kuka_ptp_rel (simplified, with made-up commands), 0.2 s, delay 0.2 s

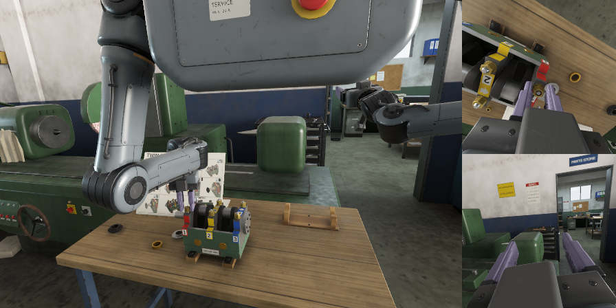R joints 20 54 -64 125 55 -19 23, 535 -207 1333, 97 16 19, 14 -98 10, 80. L joints -20 9 -5 113 70 -97 133, 273 328 974, -1 0 -100, -26 97 1, 25. Torso joints 677. Base. Camera -401 -48 1370, 92 28 -28, 28 -96 -5

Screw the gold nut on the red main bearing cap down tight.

L: GRIP(0.2)
